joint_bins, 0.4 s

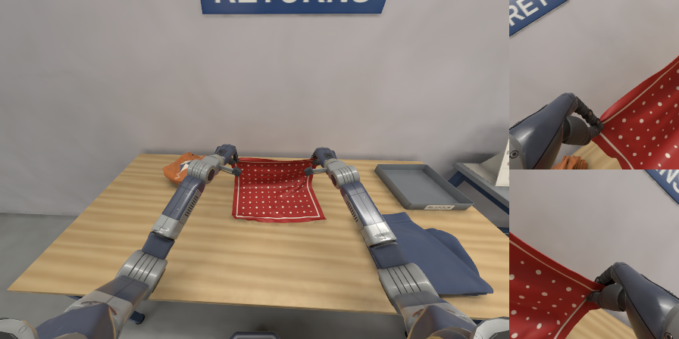R joints 38 47 -49 73 18 -34 19, 731 -273 990, 58 1 -82, 82 -1 58, 0, tips 17 46 125, 26 51 126, 6 46 125, -10 43 56, -22 41 51. L joints 17 46 -38 74 22 -38 8, 722 85 1008, 54 -21 -82, -79 22 -57, 0, tips 13 -43 124, 23 -43 123, 8 -54 127, -10 -43 56, -22 -42 51. Torso joints 594. Base. Head 0 40. Camera 120 -1 1465, 76 0 -65, 0 -100 0

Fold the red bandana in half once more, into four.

118 127 129 96 127 165 125 0 128 128 128 128 128 128 128 128 128 128 128 128 128 128 128 125 124 126 102 133 164 119 0 128 128 128 128 128 128 128 128 128 128 128 128 128 128 128 128 128 128 128 128 128
